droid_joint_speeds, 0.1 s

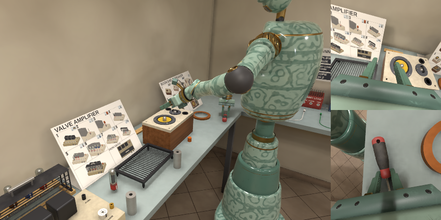R joints 31 47 -75 86 -124 59 -90, 310 -231 15, -10 33 -94, 96 28 0, 26. L joints -26 80 -6 127 12 -43 -90, 420 397 282, 82 -1 -57, -1 -100 0, 48. Torso joints 498. Base. Camera -181 1318 735, 50 -77 -40, -84 -55 0

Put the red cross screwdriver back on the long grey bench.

[0.06, -0.04, -0.04, -0.05, 0.01, 0.11, -0.02, 0.63, -0.01, 0.00, 0.01, 0.00, 0.00, 0.00, 0.00, 0.57, 0.000, 0.000, 0.000, 0.00]
